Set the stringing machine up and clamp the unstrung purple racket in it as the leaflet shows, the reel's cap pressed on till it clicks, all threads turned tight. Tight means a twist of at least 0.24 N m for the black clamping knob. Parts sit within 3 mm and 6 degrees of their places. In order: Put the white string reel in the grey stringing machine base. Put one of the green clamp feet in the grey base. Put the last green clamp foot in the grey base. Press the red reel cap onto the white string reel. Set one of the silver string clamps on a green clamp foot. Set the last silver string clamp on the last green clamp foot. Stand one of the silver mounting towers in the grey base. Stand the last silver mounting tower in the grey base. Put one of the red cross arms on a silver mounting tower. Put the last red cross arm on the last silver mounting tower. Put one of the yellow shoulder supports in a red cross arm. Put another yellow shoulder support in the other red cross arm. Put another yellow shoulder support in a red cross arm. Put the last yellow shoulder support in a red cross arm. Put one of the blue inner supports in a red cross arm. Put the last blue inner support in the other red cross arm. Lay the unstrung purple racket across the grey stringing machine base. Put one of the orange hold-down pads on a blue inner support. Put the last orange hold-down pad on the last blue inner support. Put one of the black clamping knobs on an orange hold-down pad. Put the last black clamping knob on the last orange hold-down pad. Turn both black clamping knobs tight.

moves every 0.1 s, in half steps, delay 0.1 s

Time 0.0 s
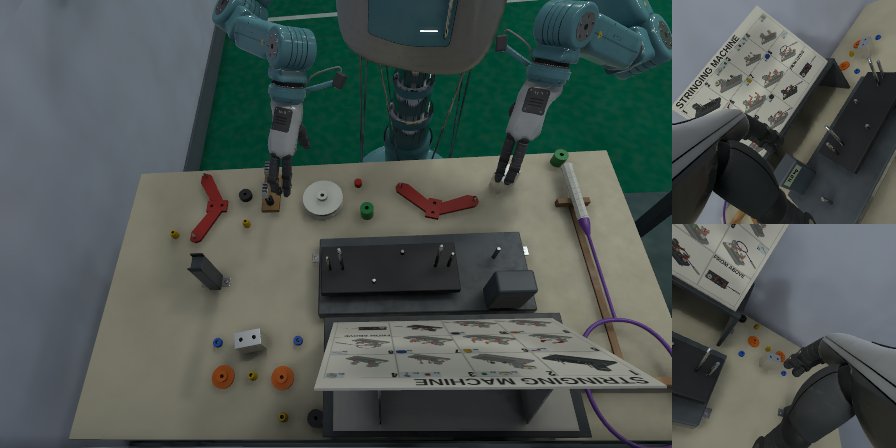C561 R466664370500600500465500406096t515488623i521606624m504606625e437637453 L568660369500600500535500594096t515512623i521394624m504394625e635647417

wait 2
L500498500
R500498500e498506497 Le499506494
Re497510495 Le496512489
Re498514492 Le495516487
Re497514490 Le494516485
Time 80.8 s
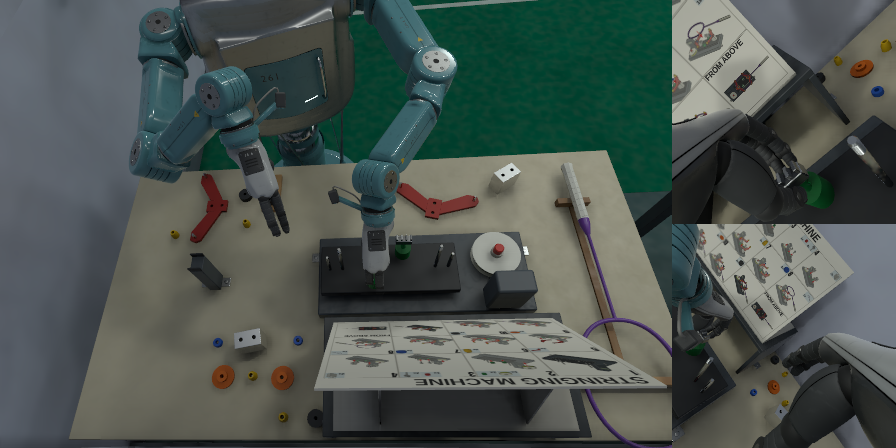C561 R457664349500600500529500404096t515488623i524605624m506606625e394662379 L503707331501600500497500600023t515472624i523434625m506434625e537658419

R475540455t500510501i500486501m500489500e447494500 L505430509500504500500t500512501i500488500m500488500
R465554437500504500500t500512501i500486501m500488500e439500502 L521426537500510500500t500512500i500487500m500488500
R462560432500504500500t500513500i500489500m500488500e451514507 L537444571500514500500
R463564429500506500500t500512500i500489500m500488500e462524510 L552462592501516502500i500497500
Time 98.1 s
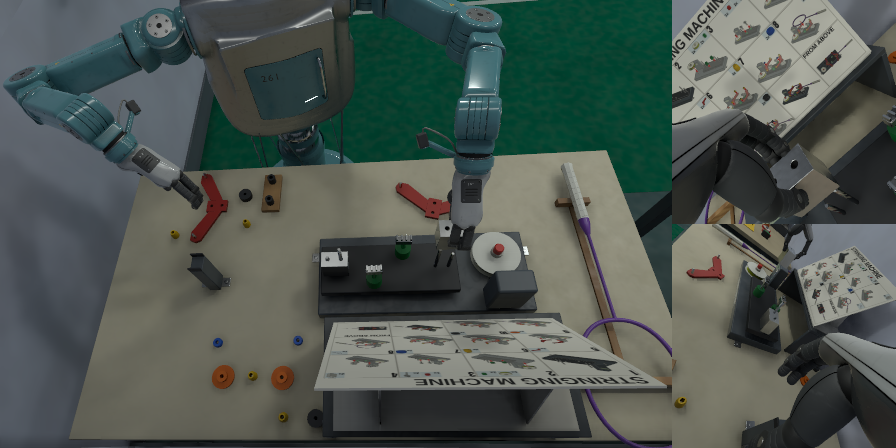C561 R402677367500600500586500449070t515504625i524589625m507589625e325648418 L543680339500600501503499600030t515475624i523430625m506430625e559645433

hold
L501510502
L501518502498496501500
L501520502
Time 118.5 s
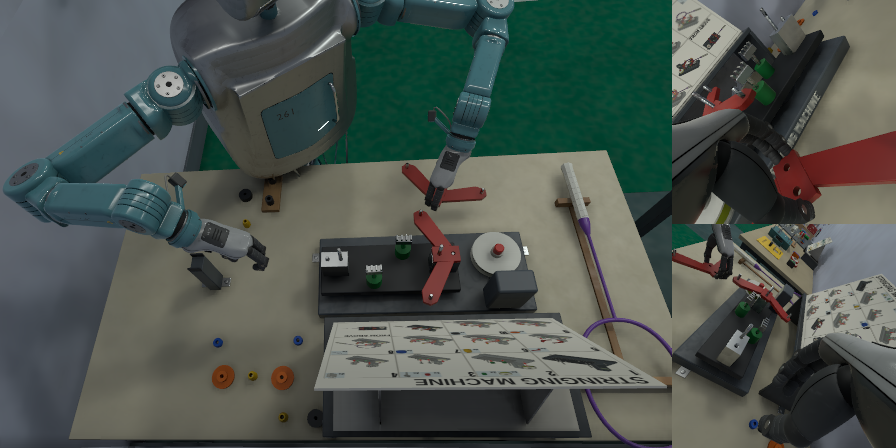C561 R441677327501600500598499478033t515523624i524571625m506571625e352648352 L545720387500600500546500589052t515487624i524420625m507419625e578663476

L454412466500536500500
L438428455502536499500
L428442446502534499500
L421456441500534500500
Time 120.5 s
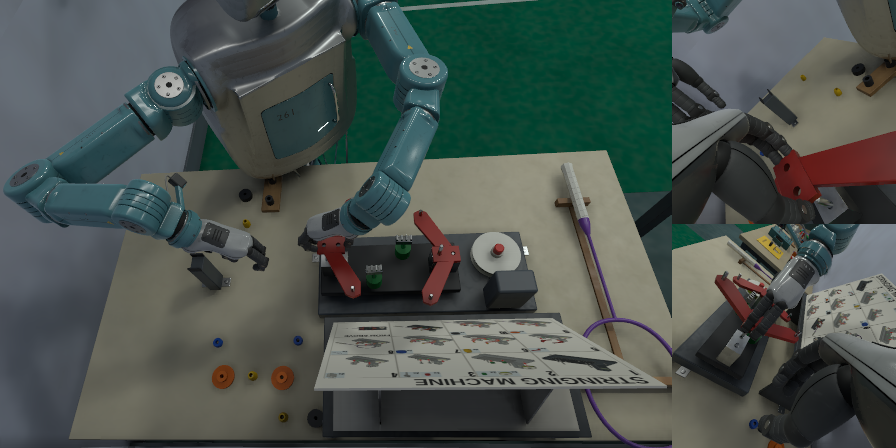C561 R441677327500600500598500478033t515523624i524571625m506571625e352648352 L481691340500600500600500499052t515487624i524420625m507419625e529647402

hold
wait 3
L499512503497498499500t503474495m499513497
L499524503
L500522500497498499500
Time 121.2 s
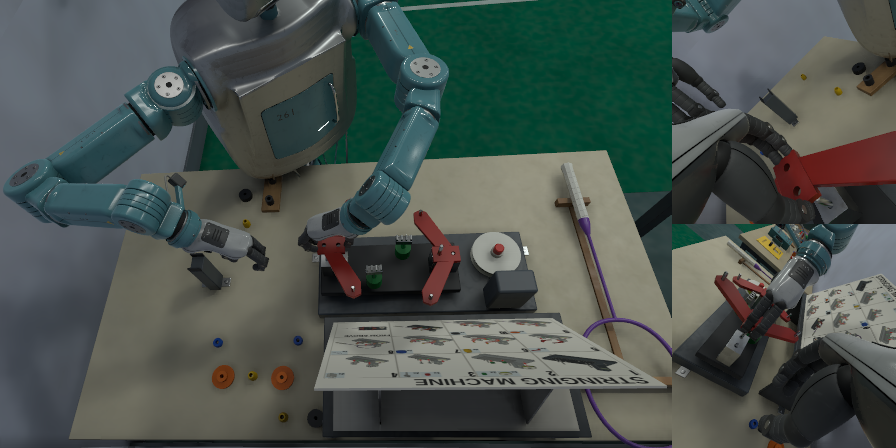C561 R441677327501600500598499478033t515523624i524571625m506571625e352648352 L481692340500600499600499500052t515487624i524420625m507419625e530648403

L497514499
L498510501
L501508502
hold
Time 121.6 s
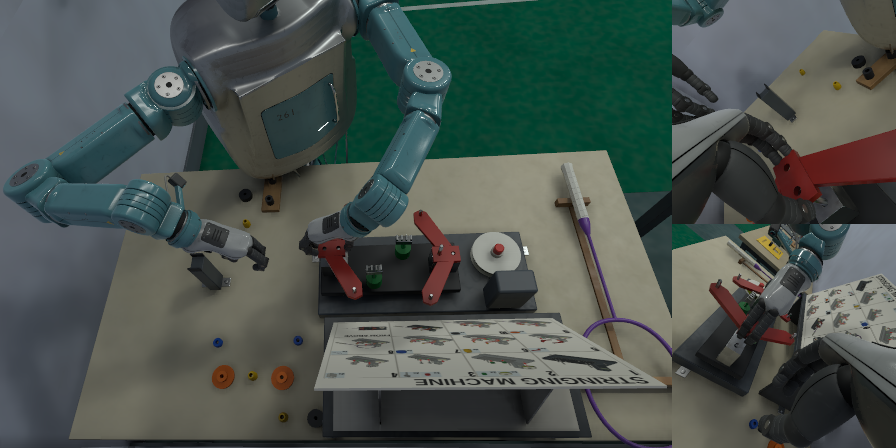C561 R441677327501600500598499478033t515523624i524571625m506571625e352648352 L481696340501600498600499501052t516487624i524420625m506419625e531650403

L500502500
hold
hold
hold
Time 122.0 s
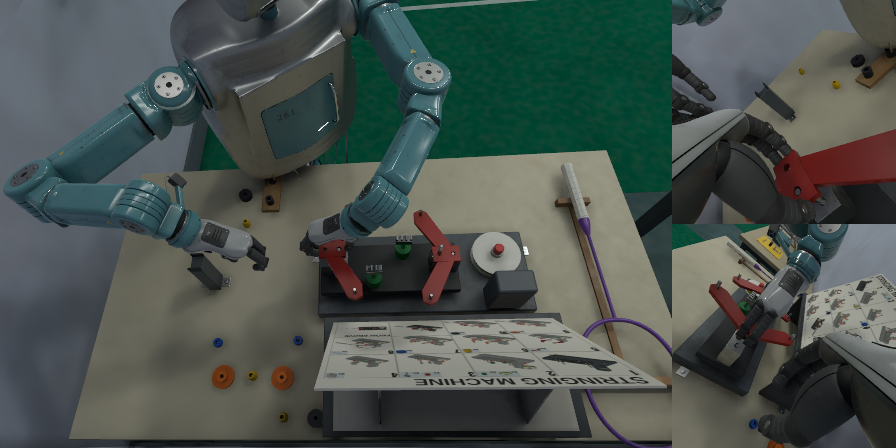C561 R441677327501600500598499478033t515523624i524571625m506571625e352648352 L481696340501600498600499501052t516487624i524420625m506419625e531651403

L500512500
L500526500
L500538500
L500542500
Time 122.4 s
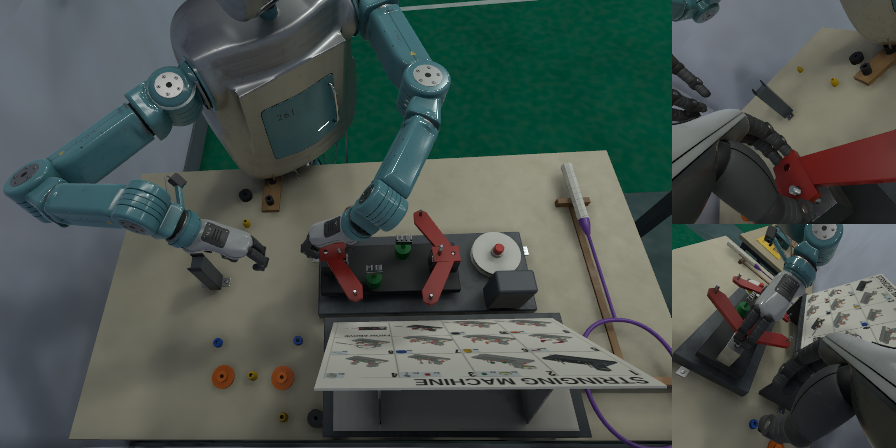C561 R441677327501600500598499478033t515523624i524571625m506571625e352648352 L481700340501600498600499501052t516487624i524420625m506419625e531652403

L500538500
L501530502t501480497i499510499m500510498
L498516501t500493500i500503500m500503500
Lt500501500i500499500m500499500
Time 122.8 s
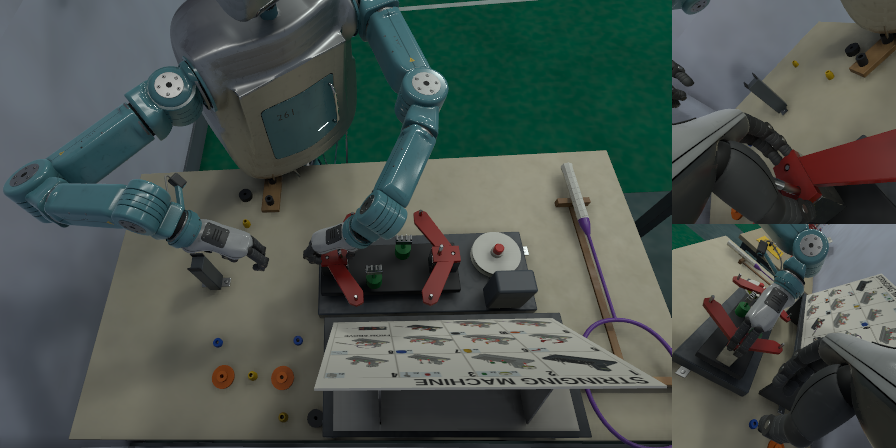C561 R441677327501600500598499478033t515523624i524571625m506571625e352648352 L481707340501600498600499501052t516487624i524419625m506419625e530657403

Lt500501500i500498500
Lt500501500i500498500m500498500
Lt500501500i500497500m500497500
Lt500505500i500495500m500495500
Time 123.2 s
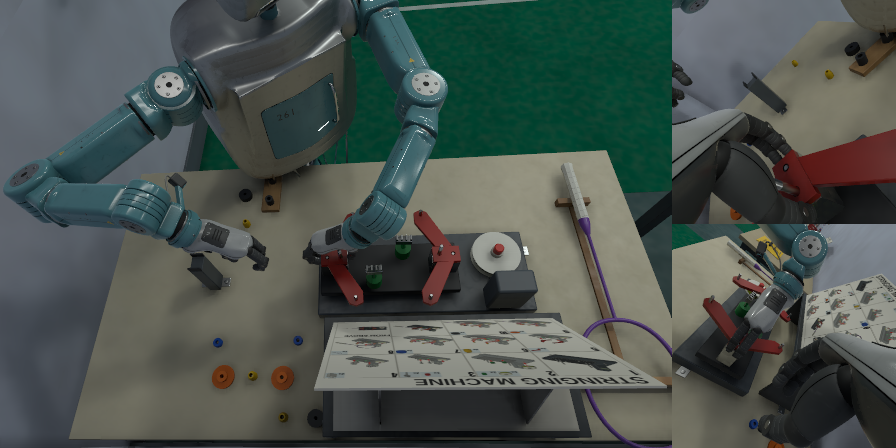C561 R441677327501600500598500478033t515523624i524571625m506571625e352648352 L481708340501600498600499501057t515490625i524417625m506418625e530657403

L500500500i500497500m500497500
Lt500502500
hold
hold
Lt500499500
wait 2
Rt500499500i500502501m500499500
Rt500492501i499511502m499492496
Rt499479502i496519502m499478479
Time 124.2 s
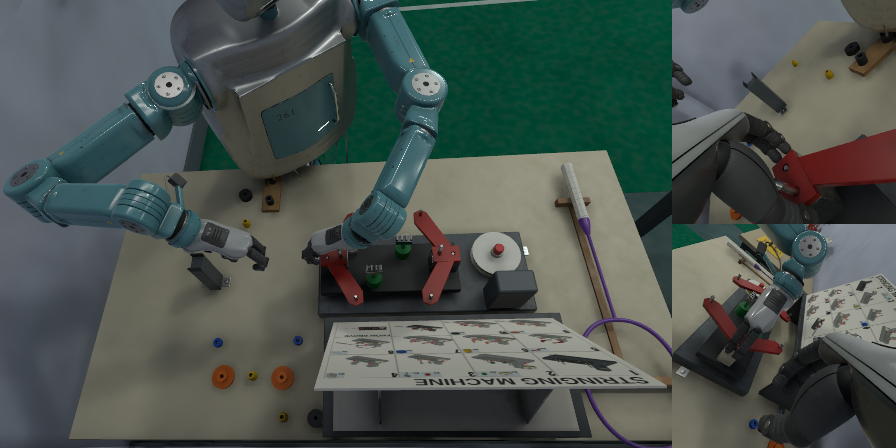C561 R441677327501600500598499478033t515523624i524571625m506571625e352648352 L481708340501600498600499501064t515493625i524414625m506414625e530657403

Rt500473500i493528499m500473459
Rt501474497i495524497m501482459
Rt501483496i495515496
Rm501500488
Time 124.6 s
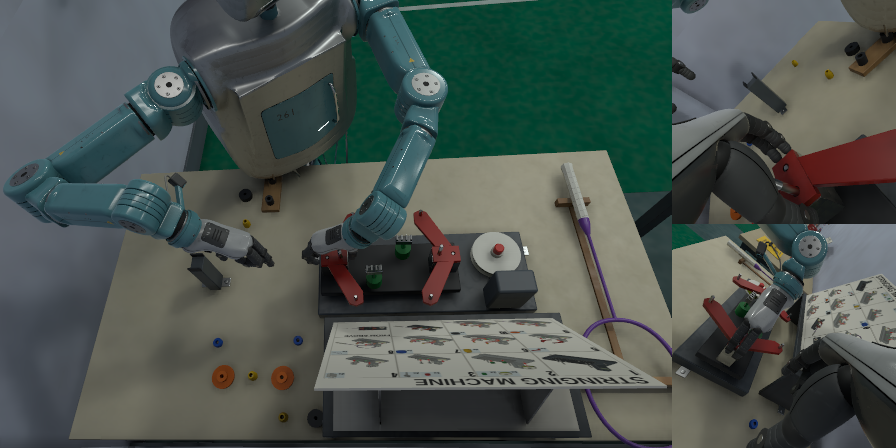C561 R441677327501600500598499478059t515497625i518600626m505543587e352648352 L481708340501600498600499501064t515493625i524414625m506414625e530657403

Rt500496499i498503499m500500495
Rm500500497
hold
hold
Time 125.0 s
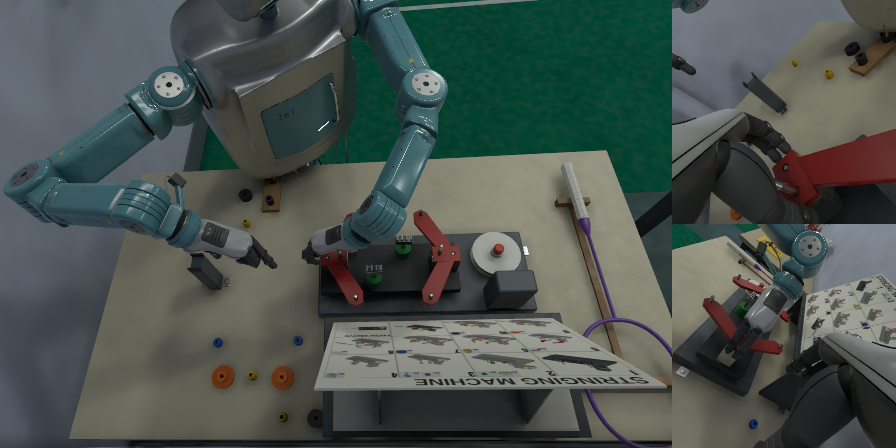C561 R441677327501600500598499478070t516488623i515604624m506543575e352648352 L481708340501600498600499501064t515493625i524414625m506414625e530657403

R493524476500506500500t500511501i500494501 L504464503500492500500t500496500i500505500m500505500e518474504
R488548450500512500500t500516501i500488501 L508428507500484500500t500490500i500511500m500511500
R485566433500518500500t500516498i500487501 L526412522500474500500t500489500i500511500m500511500
R484572426500520500500t500513491i500492499 L546416536501466502500t500497500i500502500m500502500
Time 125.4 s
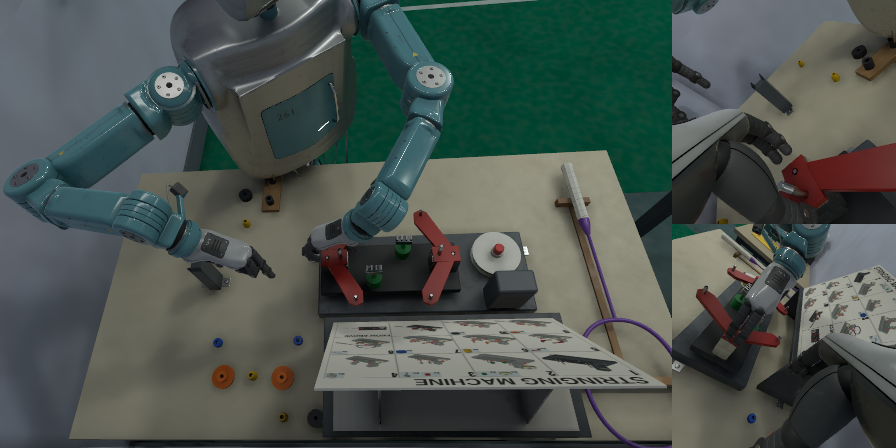C561 R440682322500600500597500474059t516497624i515598626m506543575e351648353 L482700341501600498600499506056t516489625i524419625m506419625e534652404

R485576424498520501500t500513483i500492490 L566432552501462502500t500488498i499506499m500505498e601456562
R482576423498522501500t500510486i500489484 L576450565501462502500t500498500i500502500m500501500e603462577
R481576421498522501500t501510490i501489483 L581470571501462502500t500494499i500505499m500505499e598474589
R482576423498522501500t500504496i501490490 L584482572501462502500t501487498i500508499m500508499e589482597
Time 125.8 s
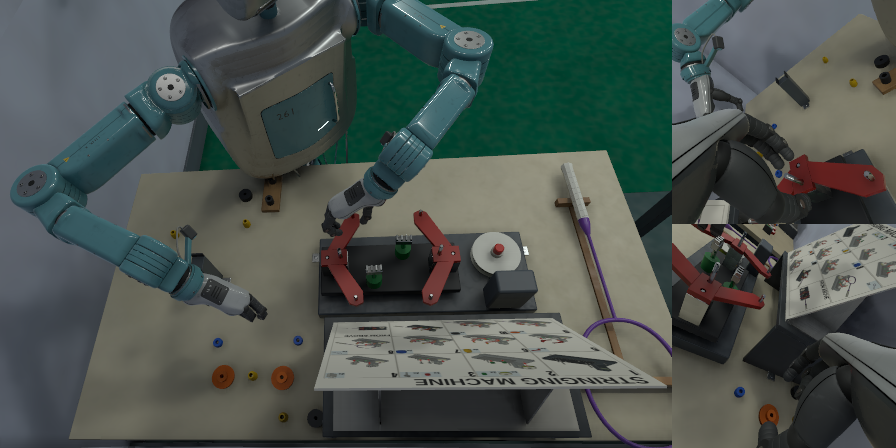C561 R437698306500600500592500460034t516514610i515583617m506543575e353652351 L494686351501600498595499532037t516478624i523426625m506426624e554644417

R484576422498520501500t501504499i501495497 L587488573501462502500t500502500i500499500m500500501e578486603
R483578425500520500500t500504500i500496500e528526480 L587490573503462501500i500497501m500497501e567488607
R486584434500520500500t500501500i500499499m500500499 L587492573503462501500e554490609
R489586447497520499500t500505499i501494498m500500497 L587492573503464501500e545492612
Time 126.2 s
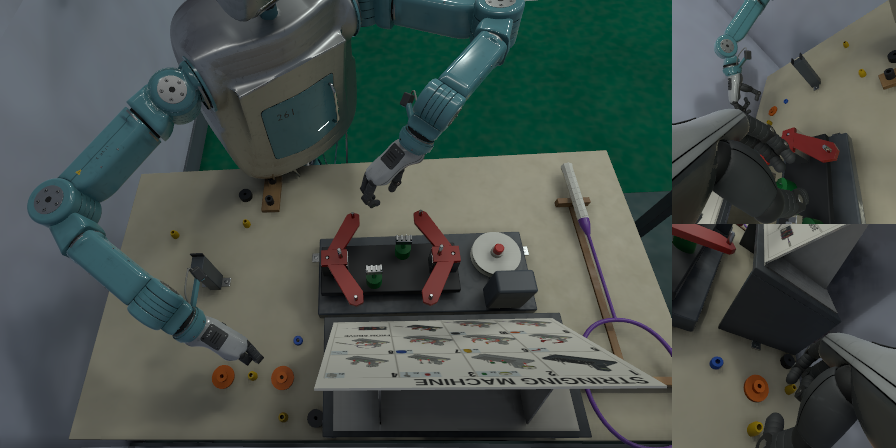C561 R433714290500600501585501447023t517520606i516574608m506543575e358658348 L512683366501600498582500557034t516477624i524428625m506428625e571640439

R494580469497518499500t500502500i500498500m500501500 L587492573501464502500
R497568483498514501500t500502499i501496499m500500499 L587492573501462502500
R501540493498508501500t500499500i500501501m500500501 L587490573502462499500
Rt500499500m500500501 L587490573502462499500
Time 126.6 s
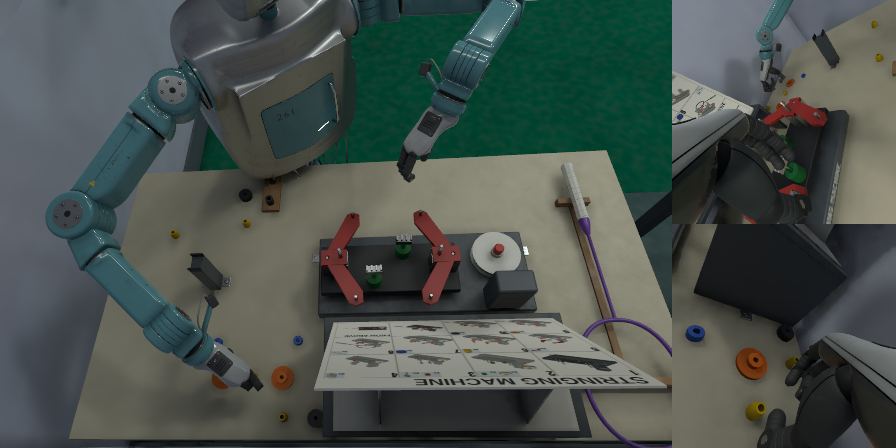C561 R432730282500600501577501437018t517523606i517570607m506544574e363664345 L531681382500600498563501578040t515481624i524426625m507426625e579640464

L585492574503462501500
R500500500 L587492573503462501500
L586492571503464501500
L581492567503466501500
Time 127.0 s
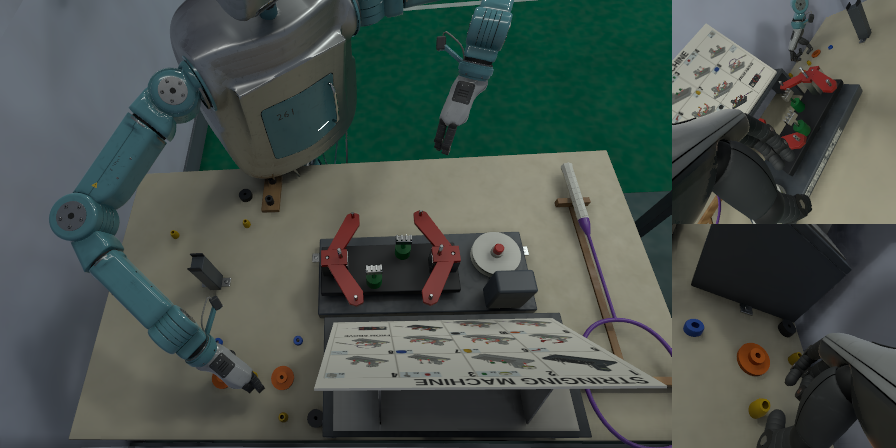C561 R431732282500600500577500436019t516523606i517571608m506544574e364664345 L549679398500600499539501592040t515481624i524426625m507426625e579642488

L570494559502470499500
L557494548502474499500
L532496528
L512500509500496500500
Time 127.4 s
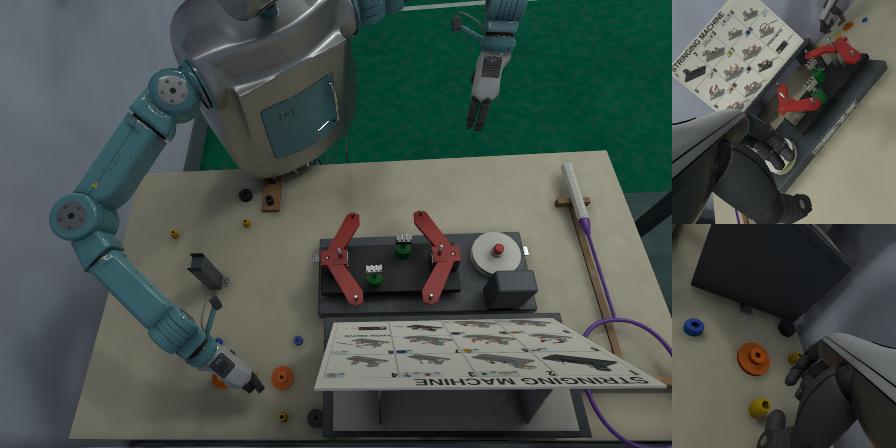C561 R431732282500600500577500436020t516523606i517571608m506544574e364664345 L564678410500600500517500598040t515481624i524426625m506426625e574644504

hold
L499500498
hold
R500516500i500499500
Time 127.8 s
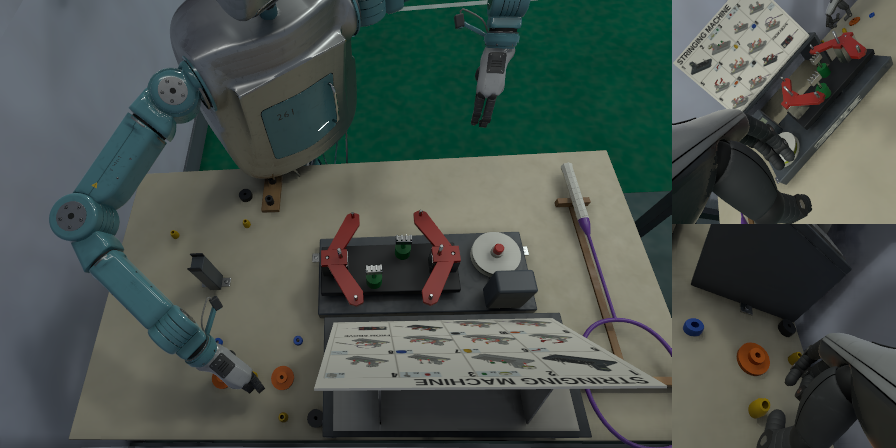C561 R431732282500600500577500436020t516523606i517571608m506544574e364664345 L565677412500600500515500599040t515481624i524426625m506426625e573644505

R500542500t500502500i500497499m500500499
R501558502i500498500m500499500
R498556501t500501500i500499500m500500499
R498538501t500503499i500497499m500500498
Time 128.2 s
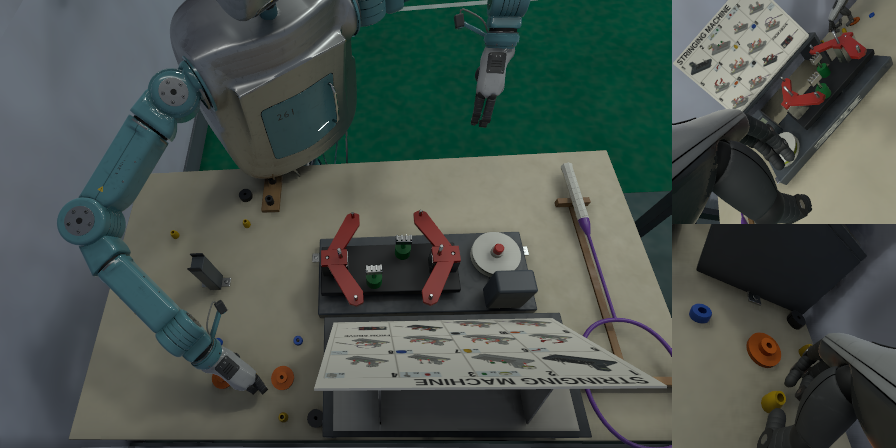C561 R432741282500600500577500436017t517524606i517569607m506543574e365667345 L565677411500600500516500599040t515481624i524426625m506426625e574644505

Rt500499500i500499500m500501500
Rt500502500i500498500m499500500
R502500499t501500501i500501501m500500502
Rt501505501i500495501
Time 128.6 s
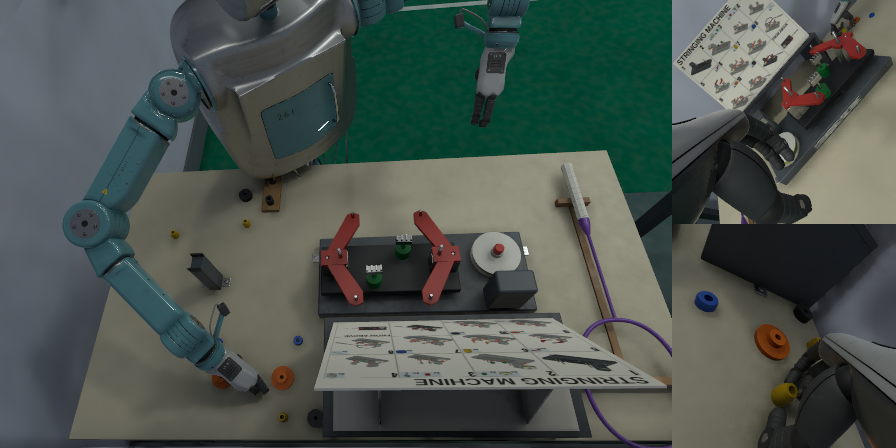C561 R431744282500600500577500436015t516525606i517567607m506544573e366669345 L565677411500600500516500599040t515481624i524426625m506426625e574644505

Rt501510500i501490500
Rt500502500i500499500m500500499
Rt500503498i500498498m500500498
Rt501503497i501497497m500500497
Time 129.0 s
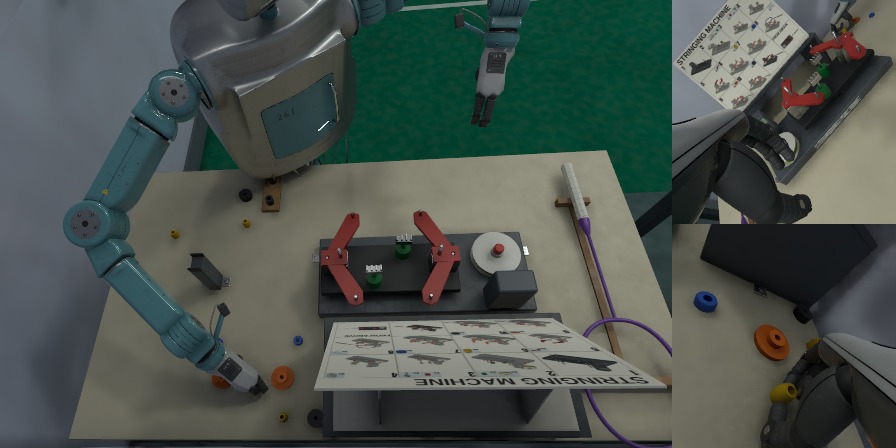C561 R431744282500600500577500436008t517530607i518563608m506544574e367670345 L565677411500600500516500599040t515481624i524426625m506426625e574644505

Rt501504498m500500497
Rt501504499i501496499m500500497
Rt500504499i500496499m500500497
Rm500500497
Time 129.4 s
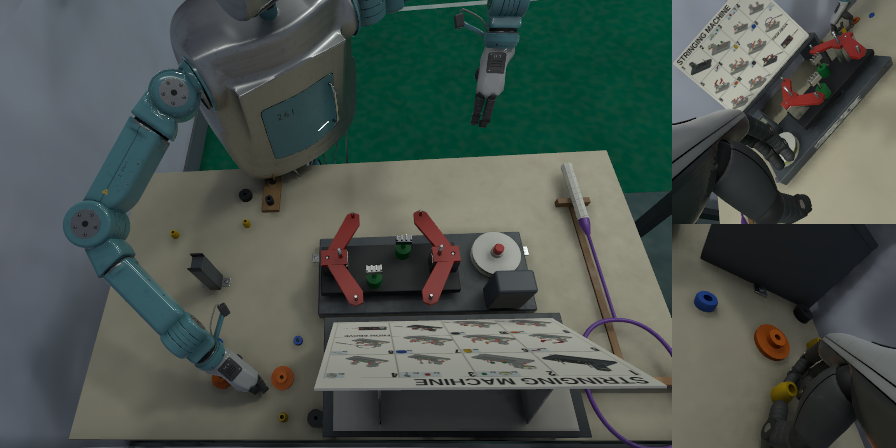C561 R431744282500600500577500436006t518532605i518562607m506544570e367670345 L565677411500600500516500599040t515481624i524426625m506426625e574644505

Rt500505499i501495499m500500497
Rm500500497
R501494502i501494498m500500497
R505468509500496500500t500505498m500500497
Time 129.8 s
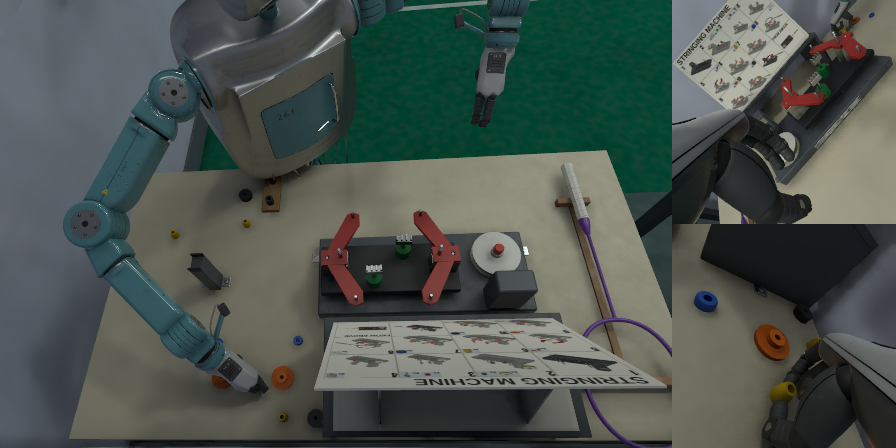C561 R431744282500600500577500436006t518532606i518562608m506544566e367670345 L565677411500600500516500599040t515481624i524426625m506426625e574644505

R513442518500492500500
R530432541500488500500m500501498
R544438562502484499500
R552442572502482499500
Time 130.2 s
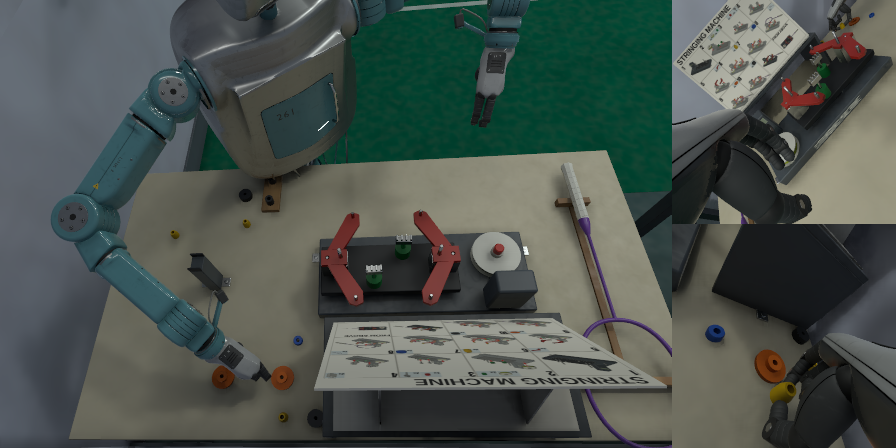C561 R436733288500600500581500441006t517532606i518561608m506544564e363665346 L565677411500600500516500599040t515481624i524426625m506426625e574644505

R555444574502482499500
R561444571502482499500
R566444564502484499500
R573444556502482499500e528494480
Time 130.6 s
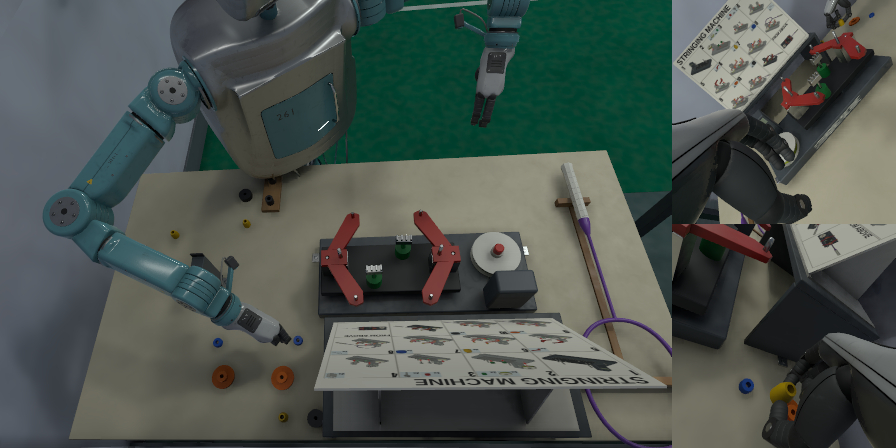C561 R448721303500600500588500452006t517532606i518561608m506545563e362662346 L565677411500600500516500599040t515481624i524426625m506426625e574644505

R578442546501482497500
R583442534501482497500
R587444524502482499500
R592444513502482499500
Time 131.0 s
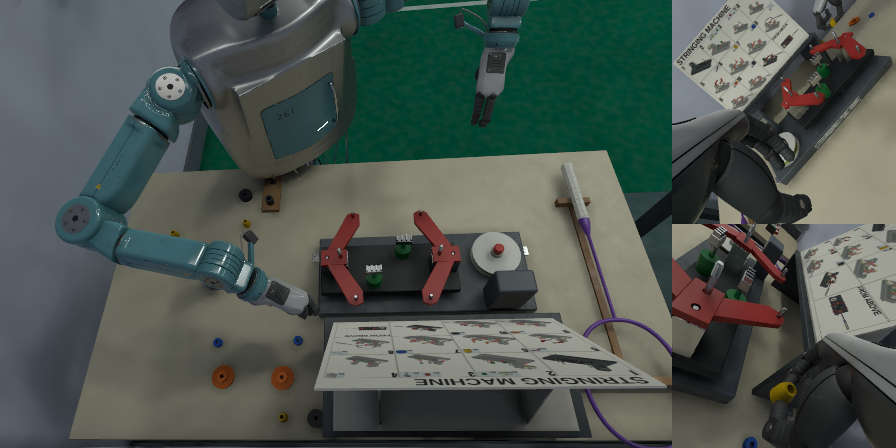C561 R464709312502600501593499464006t517532606i518561608m506545563e370662341 L565677411500600500516500599040t515481624i524426625m506426625e574644505

R592444505501482497500
R591446502501484497500
R585454500499484498500
R569482500499486498500
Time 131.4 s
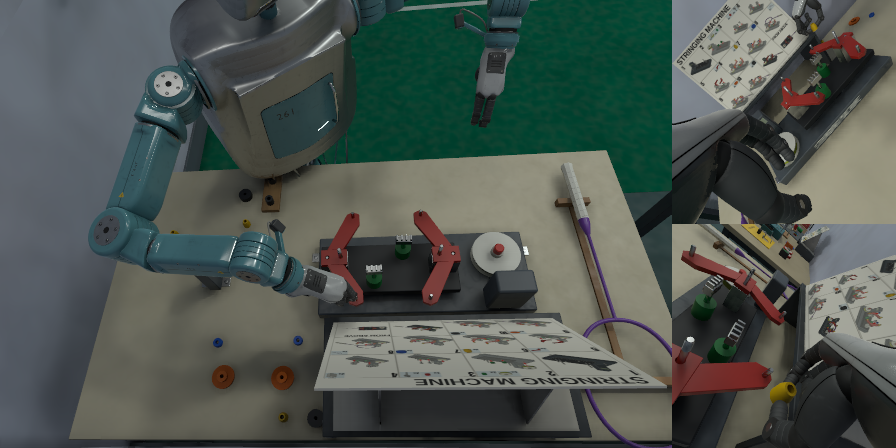C561 R484697314502600502597498475006t517532606i518561608m506545563e387663334 L565677411500600500516500599040t515481624i524426625m506426625e574644505

R548510500500490500500
R525516500500494500500
hold
hold
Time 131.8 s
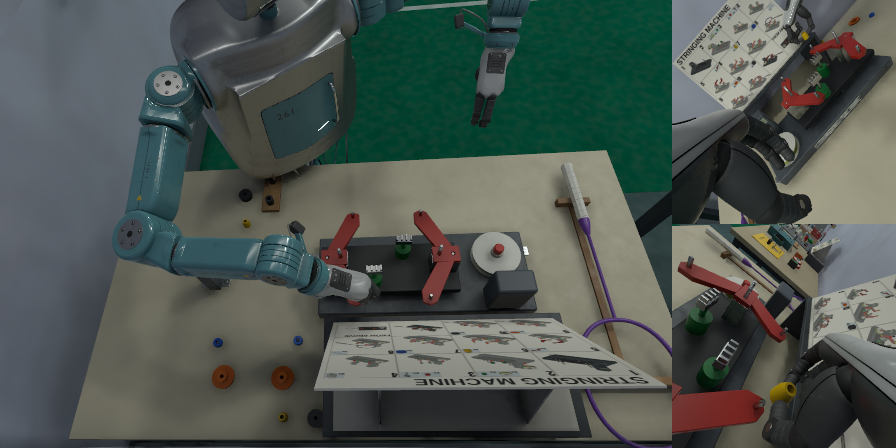C561 R493698314502600502598498482006t517532606i518561608m506545563e399663332 L565677411500600500516500599040t515481624i524426625m506426625e574644505

hold
R500500500
R501508502
R502520503502500499500
R504528503
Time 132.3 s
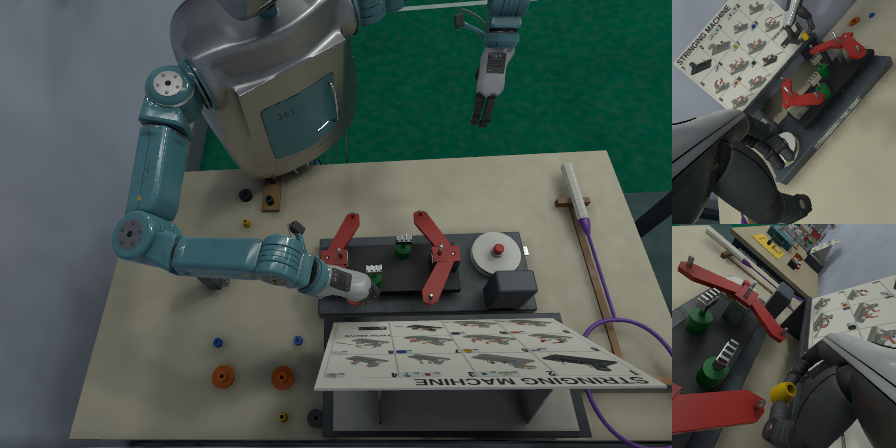C561 R493698314503600502598498482006t517532606i518561608m506545563e399663332 L565677411500600500516500599040t515481624i524426625m506426625e574644505

R503526501
R500520500e500500500
R500514500
R499510498500500500500
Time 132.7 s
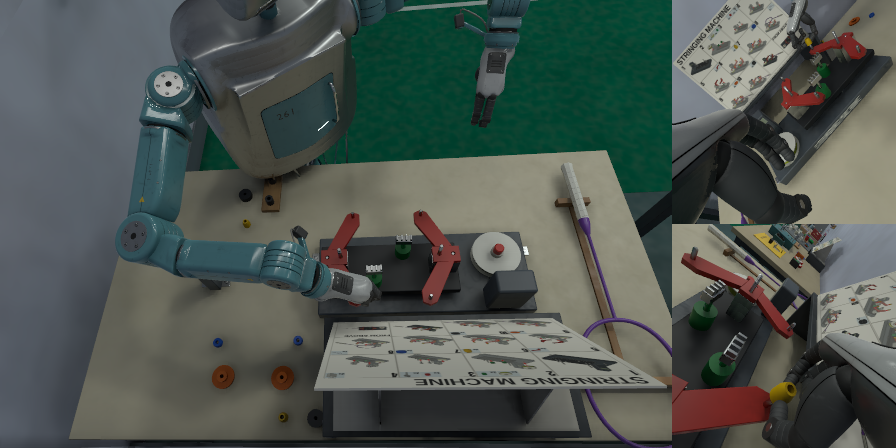C561 R493704314503600503598498482006t517532606i518561608m506545563e399665333 L565677411500600500516500599040t515481624i524426625m506426625e574644505

R500512500
R500508500
hold
hold
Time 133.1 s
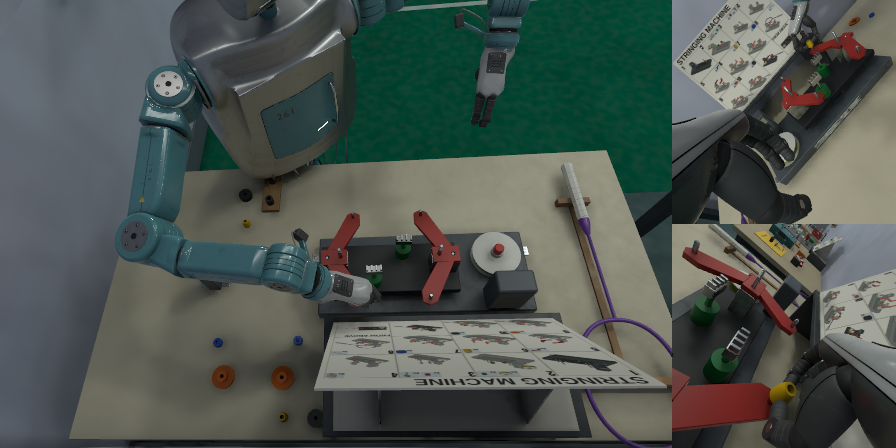C561 R493706314503600503598498482006t517532606i518561608m506545563e399666333 L565677411500600500516500599040t515481624i524426625m506426625e574644505

hold
R500512500
R497522499t501504499i501495498
R497518499t500501499i500498499
Rt500499500i500501500
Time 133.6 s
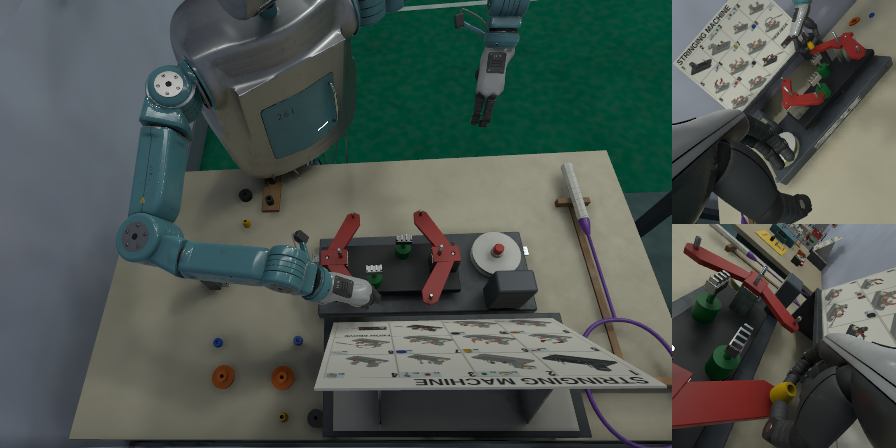C561 R493708314503600503598498482006t517532606i518561608m506545563e398667333 L565677411500600500516500599040t515481624i524426625m506426625e574644505

Rt500498500
Rt500497500i500502500
Rt500497500i500502500
Rt499496500i499504500
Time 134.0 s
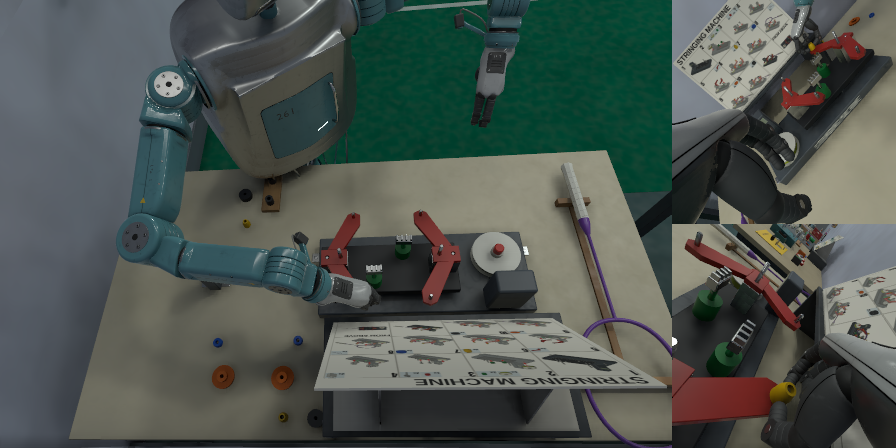C561 R493709314503600503598498482009t518530606i518563608m506545563e398667334 L565677411500600500516500599040t515481624i524426625m506426625e574644505

Rm500499502
Rm500499506
Rm500498507
Rm500499507
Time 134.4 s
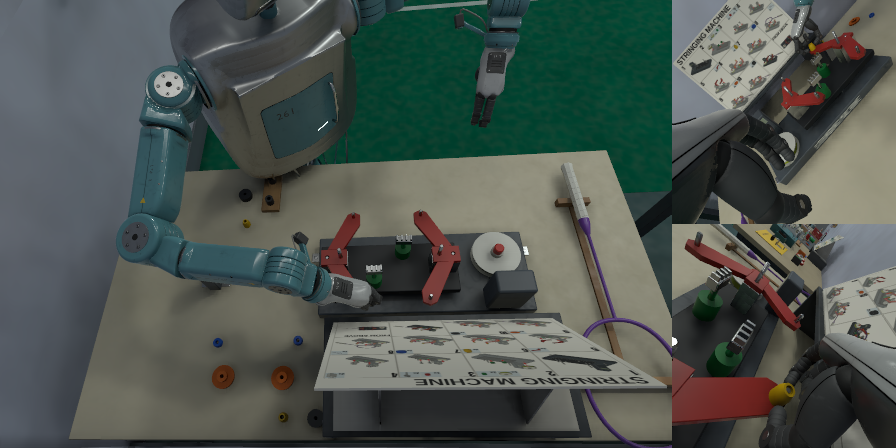C561 R493709314503600503598498482014t517526606i517567608m506544565e398667334 L565677411500600500516500599040t515481624i524426625m506426625e574644505

Rm500500505
Rt501500500m500501504
hold
hold
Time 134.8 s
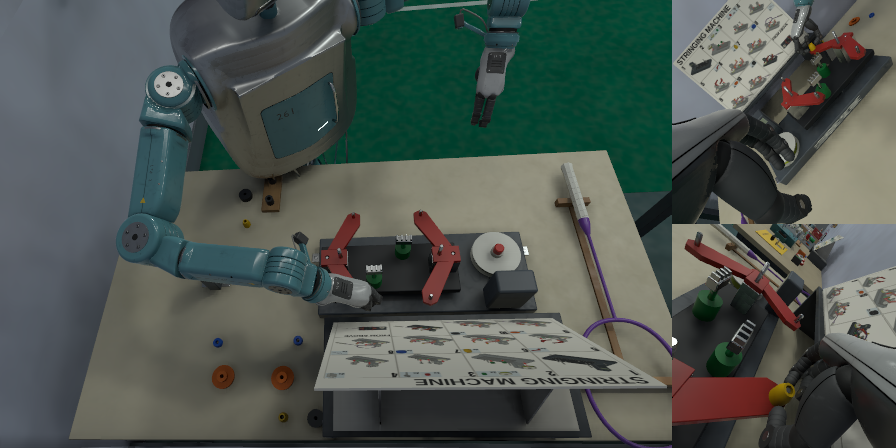C561 R493709314503600503598498482014t517526606i517567608m506543573e398667334 L565677411500600500516500599040t515481624i524426625m506426625e574644505

R500466500t500497500i500504500
R496430497
R480410488
R457416481
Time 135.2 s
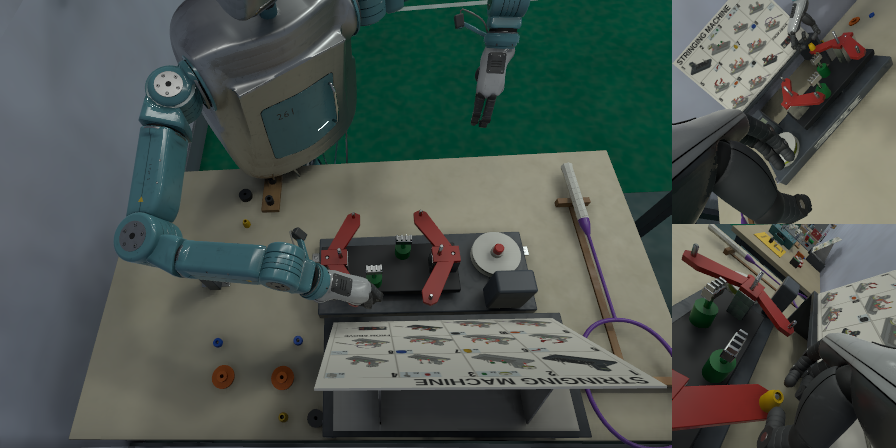C561 R492702314503600502598498482018t517524606i517570608m506544574e398664333 L565677411500600500516500599040t515481624i524426625m506426625e574644505

R430448468
R410488459
R405522453
R409536448e436500517
